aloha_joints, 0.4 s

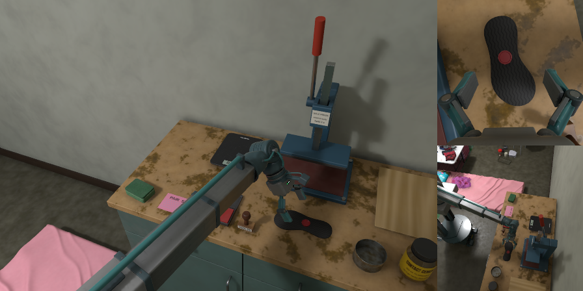R joints 14 88 208 153 -33 -87 -91, 822 -319 60, -11 -53 -84, -98 20 0, 96. Torso joints 565. Base. Camera 119 -399 889, 70 34 -63, 40 -91 -5
[0.243, 1.542, 0.208, 0.153, -0.577, -1.521, -1.592, 1.00, 0.565, 0.000, 0.000, 0.000]

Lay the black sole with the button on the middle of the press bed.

[0.136, 1.474, 0.190, 0.135, -0.966, -1.413, -1.561, 1.00, 0.565, 0.000, 0.000, 0.000]
